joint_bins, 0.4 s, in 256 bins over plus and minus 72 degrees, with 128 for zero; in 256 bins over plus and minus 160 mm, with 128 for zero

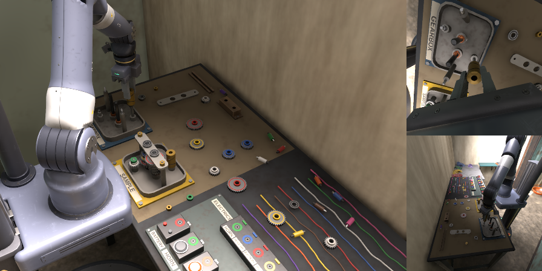R joints -49 37 93 0 50 101, 347 325 128, 0 0 -100, 80 60 0, 27. Torso joints 585. Base. Camera -48 -752 939, 40 63 -67, 85 -53 1

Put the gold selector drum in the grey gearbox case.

128 129 128 128 127 129 1 128 128 128 128
